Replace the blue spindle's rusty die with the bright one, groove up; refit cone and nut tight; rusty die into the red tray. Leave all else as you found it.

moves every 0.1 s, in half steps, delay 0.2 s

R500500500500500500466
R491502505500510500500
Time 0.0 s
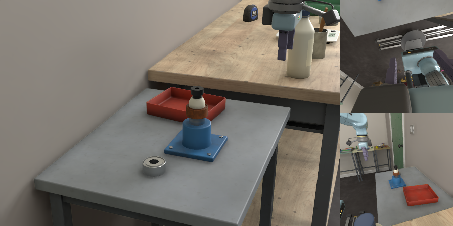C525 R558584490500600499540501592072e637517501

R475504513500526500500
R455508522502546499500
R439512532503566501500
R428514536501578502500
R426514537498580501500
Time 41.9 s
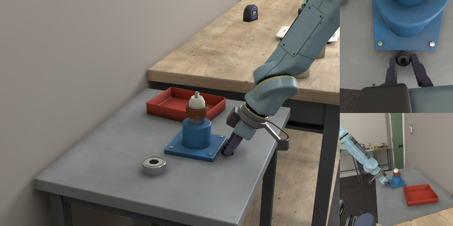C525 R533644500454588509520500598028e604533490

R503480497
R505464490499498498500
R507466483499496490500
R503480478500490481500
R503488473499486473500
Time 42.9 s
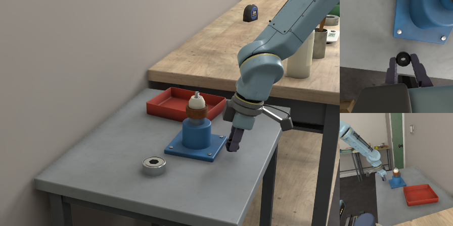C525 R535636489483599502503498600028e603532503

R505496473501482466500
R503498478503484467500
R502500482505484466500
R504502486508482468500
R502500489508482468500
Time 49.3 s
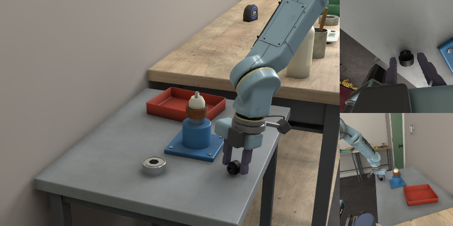C525 R538643476486598489440500580042e597538514

R499498498480500526500
R499498498483500523500
R500500500487500517500
R500500500491500512500
hold
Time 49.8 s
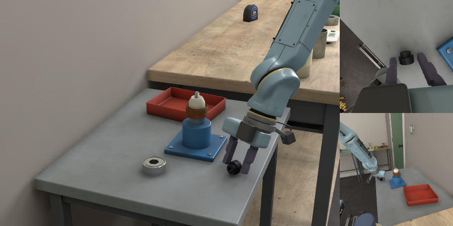C525 R538642476466590474440500580042e601535518

hold
hold
R497502503
R494502506500500500483
R496502506
R499500504
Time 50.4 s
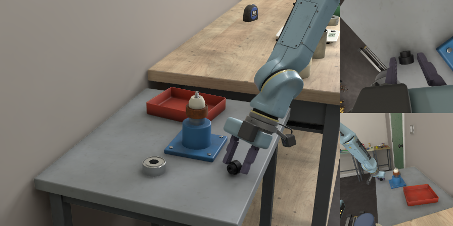C525 R537642476462588472440500580042e601535519

hold
hold
hold
R500500500500500500494
hold
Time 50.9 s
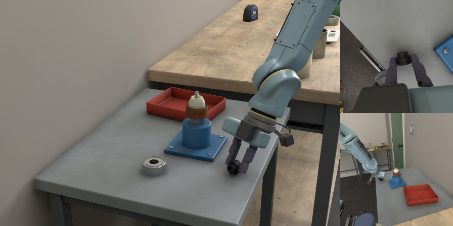C525 R537643477462588472440500580029e601535519

hold
R500496500504500494500
R500490500510500486500
R500486500516500479500
R500484500520500474500
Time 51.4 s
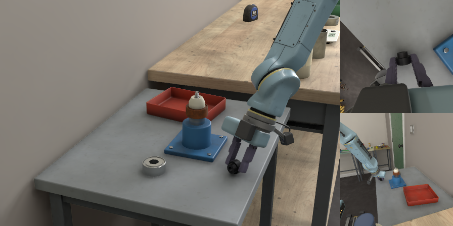C525 R537642477467591475440500580028e601535520

R500488500522500471500
R501492502523500469500
R501494502523500469500
R500496500524500471500
R500498500524500471500
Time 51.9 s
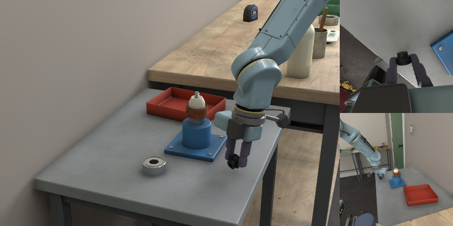C525 R537639478491599493440500580028e598537516

R503500501523500469500
R503500501523500469500
R502500499524500471500
R501500502525500470500
R501498502525500468500
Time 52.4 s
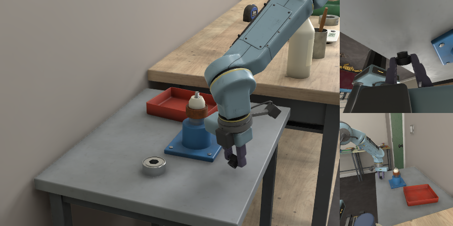C525 R538638478522596516440500580028e587547504

R502498499523500469500
R502500499523500469500
R503502501523500469500
R501504502523500469500
R503504501525500468500
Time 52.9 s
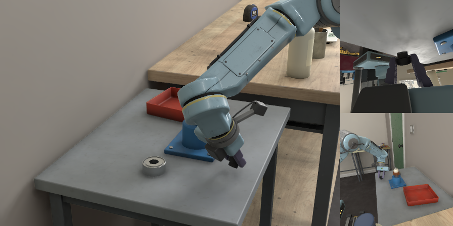C525 R538638478546582534440500580028e579557494

R503504501525500470500
R502504499524500471500
R502506499520500472500
R502510499515500478500
R502512499512500485500
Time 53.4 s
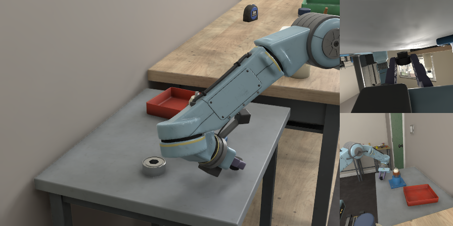C525 R538640478567555550440500580028e572575478

hold
R500502500501500497500
hold
hold
hold
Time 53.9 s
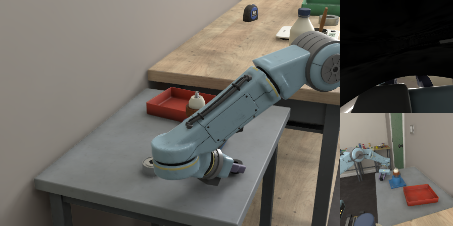C525 R538642478570547553440500580028e571581474

R500504500
R500508500
R500510500
R500500500
hold
hold
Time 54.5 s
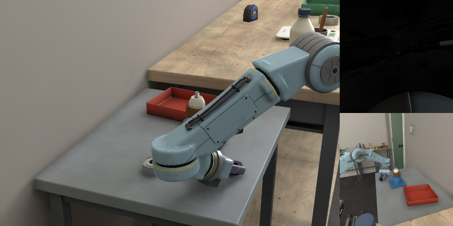C525 R538642478570547553440500580028e571581474

hold
hold
hold
R500500500500500500513
hold
hold
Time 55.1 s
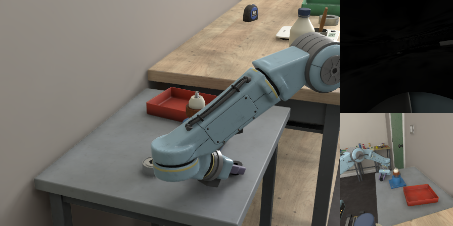C525 R538642478570547553440500580031e571581474

hold
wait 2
R501496497
R501492497
R501480497501502502500
R500468500499504504500
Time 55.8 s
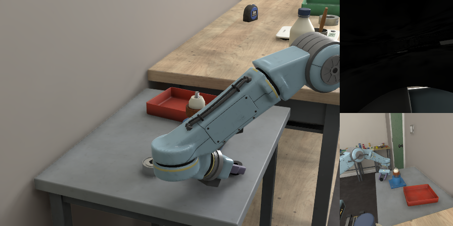C525 R538642478570547553440500580042e571580473

R497462503494510513500
R490462508490518519505
R486462514489522523500
R485466512488522526500
R486464514488524527500
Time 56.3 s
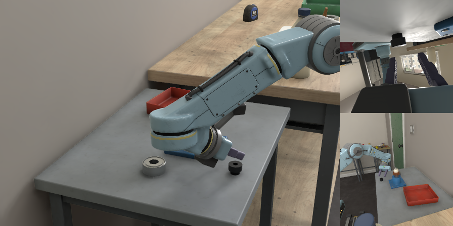C525 R537632479569559541450498587047e573571480

R484464514488524527500
R483466512487524528500
R483466512488524527500
R481464517491526529500
R479466520493526528500
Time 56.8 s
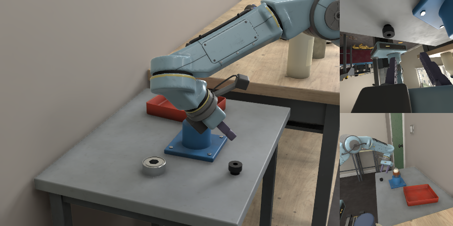C525 R533623482560578521469498595047e577561491

R479468524495526527500
R478470527499526528500
R478472529501526527500
R477472531503526527500
R477472531503526527500
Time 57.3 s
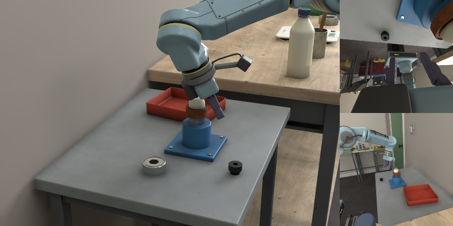C525 R526613489538592504497497600047e585548501

R475470532501528527500
R477470531500526525500
R475472532502526525500
R476476534502526525500
R476486534502524525500
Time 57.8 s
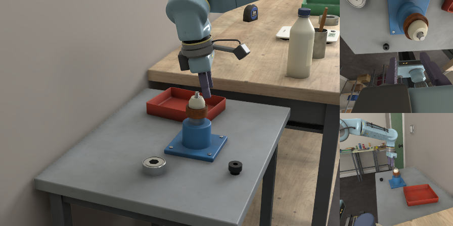C525 R519605498515599499524497597047e592541505

R477510531502520518500
R480530528502514512500
R487538517502508506500
R496534506
R500534500
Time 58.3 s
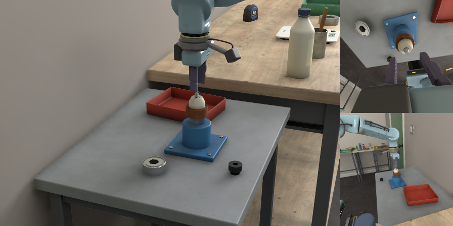C525 R514609506500600500540500592047e594540508

R500536500
R501530502
R501522502
R501514504
R501508504
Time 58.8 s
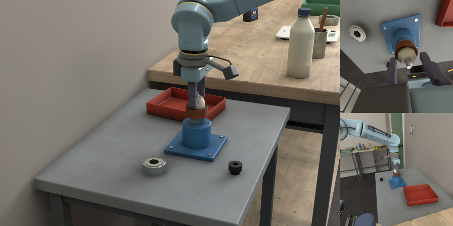C525 R514617506500600500540500592047e592542508

hold
hold
R500500500500500500486
hold
hold
hold
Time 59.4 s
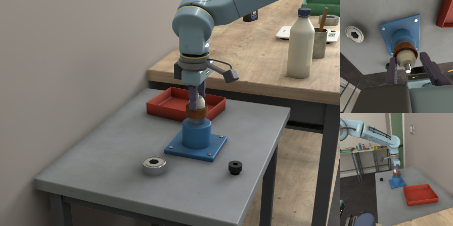C525 R514618507500600500540500592047e592542508

R500500500
hold
R500500500500500500495
hold
hold
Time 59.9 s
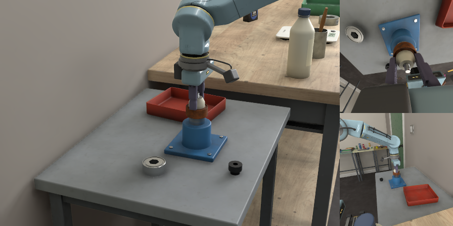C525 R514618507500600500540500592036e592542508

R500484500
R500466500
R500446500
R504438499
R516444498
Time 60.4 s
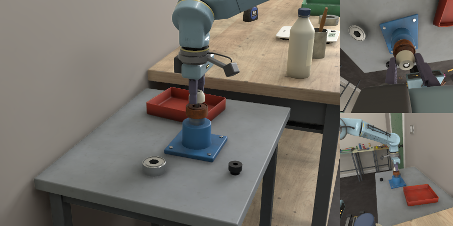C525 R514613507500600500540500592036e593541508

R533464497
R553500494
R566536494
R568560493
R564572495
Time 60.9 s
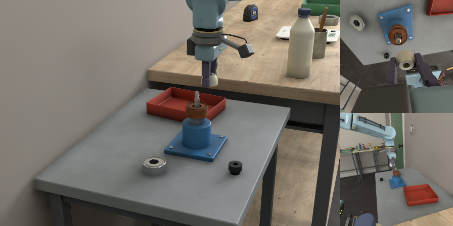C525 R523606506500600500540500592036e601534508

R555582493
R547588494
R537590496
R529590498
R516574498
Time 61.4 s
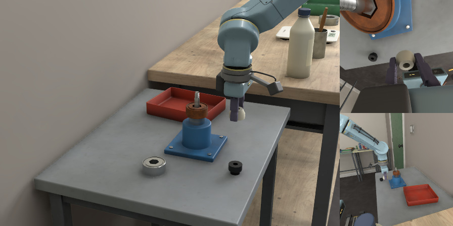C525 R539630504500600500540500592036e605531507

R510560499
R504540501
R500524500
R500510500
R500504500
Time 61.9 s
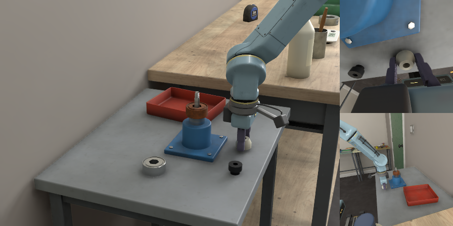C525 R542645504500600500540500592036e599535507

R500500500
hold
R500500500500500500511
hold
hold
hold
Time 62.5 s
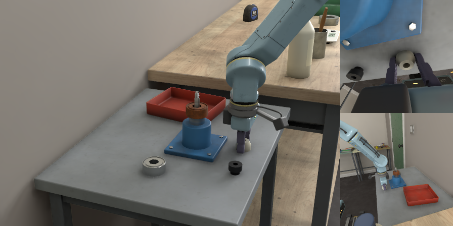C525 R542645504500600500540500592046e599536507

hold
hold
R497478497
R494454494
R484428497
R468412501500500500514
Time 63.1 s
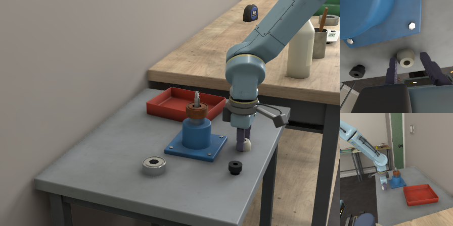C525 R541640503500600500540500592047e601534507

R452406502
R441414502
R427426502
R418440503
R423474504
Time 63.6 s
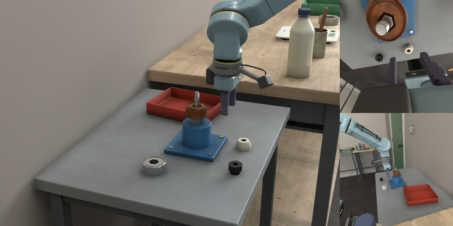C525 R530618504500600500540500592047e604532507

R434506504
R458538502
R482554502
R497546503
R501530504
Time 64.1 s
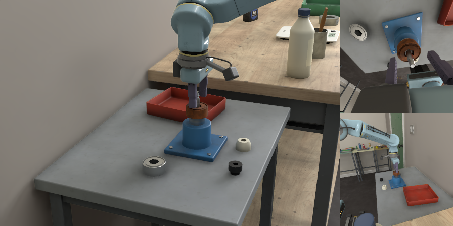C525 R513618504500600500540500592061e592542507

R501512502
R501504502
hold
R502500499500500500460
R500500500500500500460
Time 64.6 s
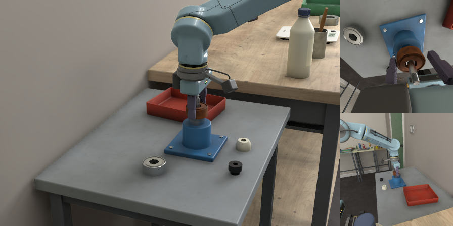C525 R513623505500600500540500592061e590544507

R500500500500500500460
R500500500500500500460
R500500500500500500490
R500500500500500500490
R500500500500500500490
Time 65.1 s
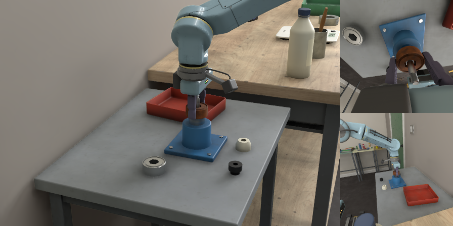C525 R513623505500600500540500592050e590544507

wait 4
R500482500
R500462500
R500438500
R500424500
R499420504
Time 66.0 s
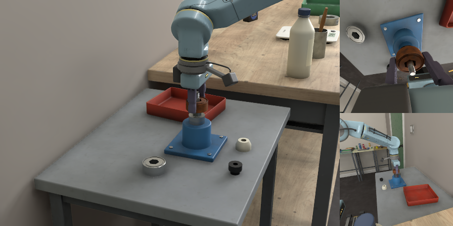C525 R514618505500600500540500592050e591543507

R499434515
R498464543
R498496573
R496520592
R498536596e489518553
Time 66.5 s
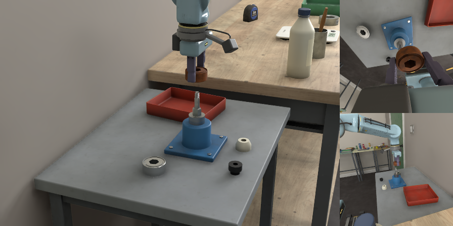C525 R513603514500600500540500592050e594540511

R498546596e487522553
R499550594502500499500
R500556589
R499562587
R498566579
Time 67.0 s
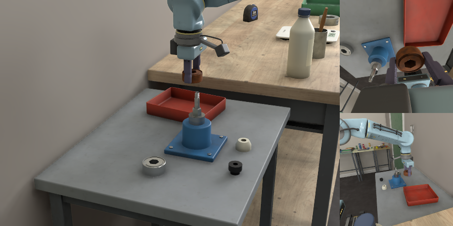C525 R512616540500600500540500592050e590546524

R499570568
R499560545
R499544522
R500522506
hold
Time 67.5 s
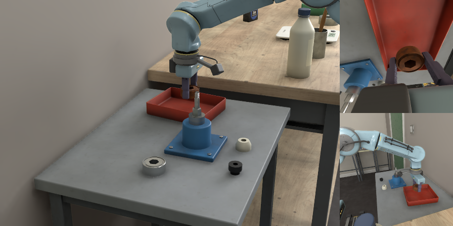C525 R512633555500600500540500592050e586555533

hold
hold
R500514500
R500528500
R500536500
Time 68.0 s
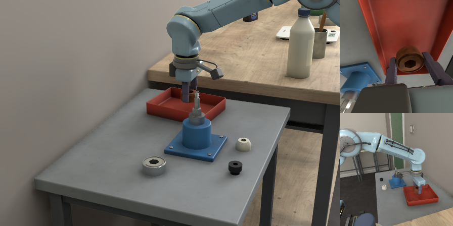C525 R512635556500600500540500592050e585556533

R502532499
R502526499
R500518500
R500508500
hold
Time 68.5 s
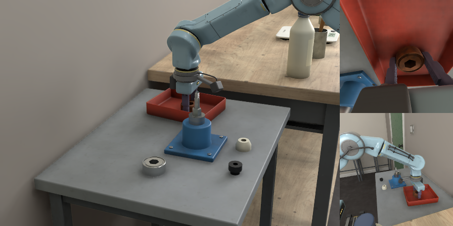C525 R512644556500600500540500592050e583559534

hold
R500498500
hold
hold
hold
R500500500500500500511
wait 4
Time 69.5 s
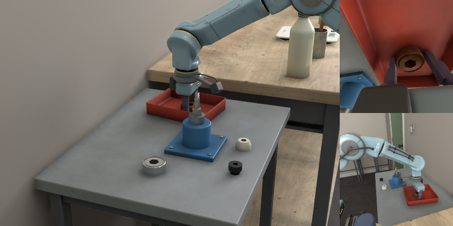C525 R512644556500600500540500592061e583559534

hold
R499482498
R497462492
R494438477500498500500
R489426462499496498500
R481430441500494500500
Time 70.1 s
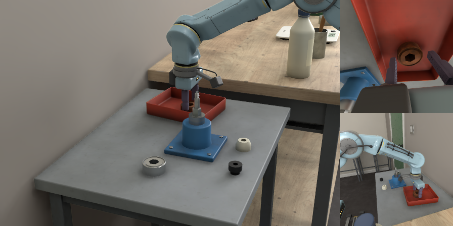C525 R511636553500600500540500592061e585556532

R477448423500492500500
R474464409500492500500
R473476406500492500500
R472488402500492500500
R470496402500492500500
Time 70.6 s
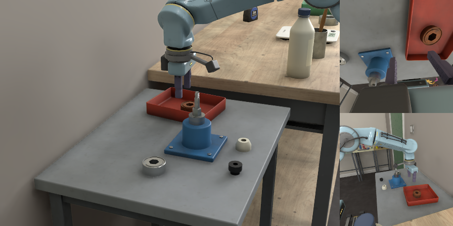C525 R505622532500600500533500594061e584553521

R471504404500492500500
R472508402500492500500
R472514402500492500500
R472518402500492500500
R473524406500492500500
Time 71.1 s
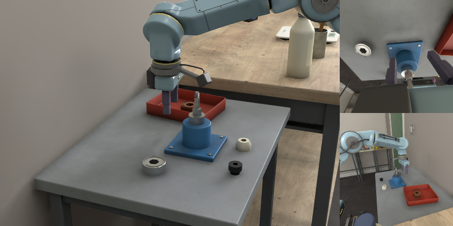C525 R498623505500600500526500597061e578558507

R474530407498492501500
R474538414498492501500
R477544423500494500500
R486544448500496500500
R493536475
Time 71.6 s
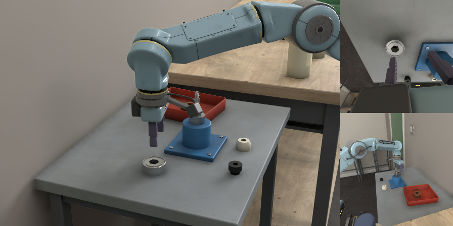C525 R491632481500600500519500598061e570572494

R498520494
hold
R500500500
hold
R500502500
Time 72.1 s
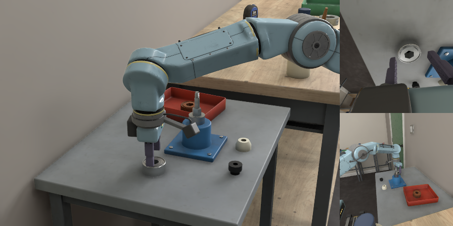C525 R490637478500600500518500598061e569575492

R502516499
R502532499
R501534502
R502524506
R501512504500502500500
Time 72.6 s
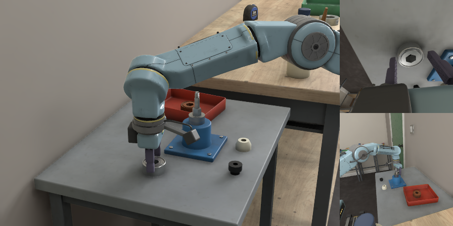C525 R490643478500600500518500598061e569577492

hold
hold
R500500500500500500460
R501500502500500500460
R501500502500500500460
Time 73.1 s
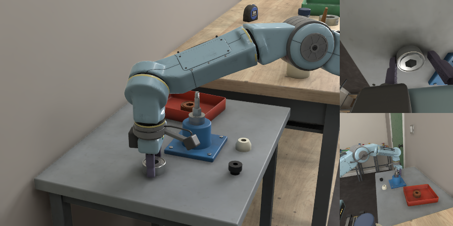C525 R490644478500600500519500598061e569577492

R500500500500500500460
R500500500500500500490
R500500500500500500490
R500500500500500500490
hold
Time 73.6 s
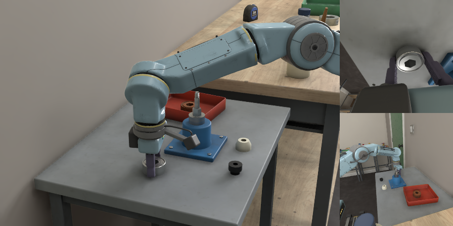C525 R490644478500600500519500598050e569577492

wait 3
R500482500
R501460502
R505430507
R511408513501502502500
R521400522503506501500
R528404532502508499500
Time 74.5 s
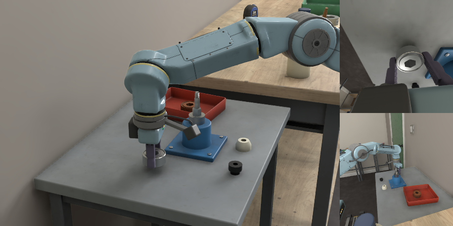C525 R491634479500600499519500598050e571570493

R536412542500510500500
R543420551500512500500
R550428557500514500500
R554440564499514498500
R559460566499516498500
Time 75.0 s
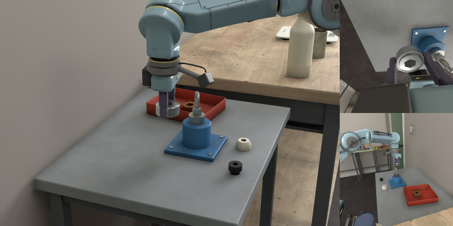C525 R499612488499600500527500596050e580555498

R555484561502514499500
R539510544502510499500
R519524523
R505520509
hold
